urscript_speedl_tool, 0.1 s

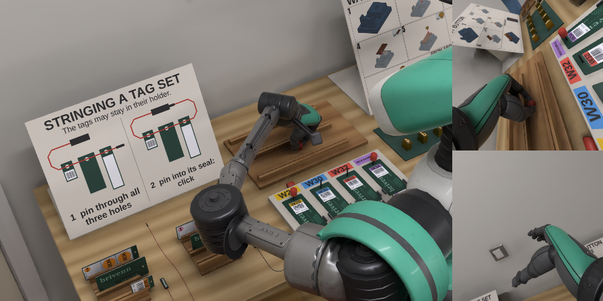R 186 671 1222, -92 34 21, 10 -31 94, 96, tips 15 -12 123, 21 106 124, 4 106 125, -13 107 122, -28 104 102. L 101 1112 1188, -15 98 16, -73 0 -68, 4, tips 15 -32 124, 16 -57 126, 7 -44 66, -10 -40 59, -21 -40 54. Camera 1995, -5 69 73, 100 7 0

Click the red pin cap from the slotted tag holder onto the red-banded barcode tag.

speedl(in_tool([0.000, 0.000, 0.000, 0.00, 0.00, 0.00]), a=5) # right
rq_move(0) # right
set_thumb([0.000, 0.000, 0.000]) # right
set_index([0.000, 0.000, 0.000]) # right
set_middle([0.000, 0.000, 0.000]) # right
set_ring([0.000, 0.000, 0.000]) # right
set_little([0.000, 0.000, 0.000]) # right
speedl(in_tool([0.053, -0.005, -0.156, 0.00, 0.00, 0.00]), a=5) # left
rq_move(255) # left
set_thumb([0.000, 0.000, 0.000]) # left
set_index([0.000, 0.000, 0.000]) # left
set_middle([0.000, -0.001, -0.012]) # left
set_ring([0.001, -0.009, -0.012]) # left
set_little([-0.003, -0.011, -0.017]) # left
